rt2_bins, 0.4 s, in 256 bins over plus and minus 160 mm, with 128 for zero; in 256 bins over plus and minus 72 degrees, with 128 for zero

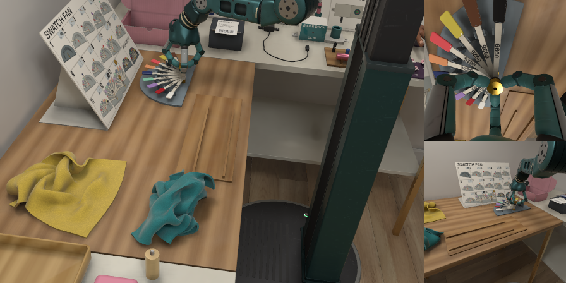R 409 -151 55, 0 0 -100, -95 32 0, 23, tips 0 -20 136, 17 10 136, -17 10 136. Base. Camera 196 1151 766, 6 -80 -60, -99 -13 7

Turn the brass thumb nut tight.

0 127 128 128 128 128 139 213 128 125 130 133 131 131 123 131 131 128 128 128
